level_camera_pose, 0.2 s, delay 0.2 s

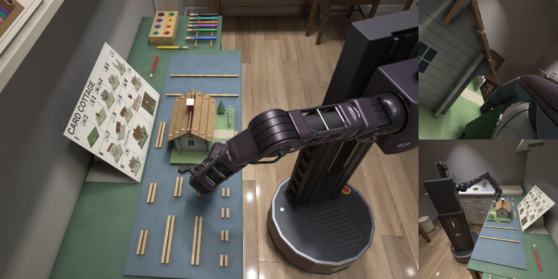R -7 822 555, 9 89 44, 38 -44 81, 37, tips 13 14 104, 20 64 105, 5 64 105, -8 34 53, -19 33 47. Base. Camera 877, -4 80 60, 100 5 0
R498705389509589544538456581037t500500500i500500500m500500500r500500500l500500500 B500500500

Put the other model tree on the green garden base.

R499693385509589544538456582043t500497500i500504500m501504500r500499502l501500501
